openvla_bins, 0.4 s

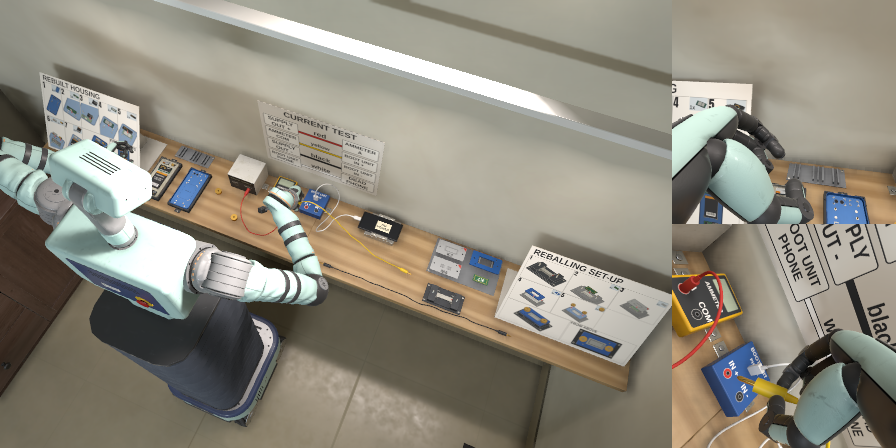R -121 -67 1679, 26 48 84, 19 -88 44, 2, tips 15 27 91, 16 47 92, 5 37 53. L -660 -217 1615, 66 21 72, 16 90 -41, 14, tips 14 -21 91, 14 -58 92, 5 -36 62. Base. Camera 1592, 1 -47 -88

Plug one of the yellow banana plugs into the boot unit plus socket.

132 106 126 125 160 82 0 128 128 128 128 128 128 128 128 128 128 128 128 128 128 128 44 128 128 128 128 128 128 128 128 128 128 128 128
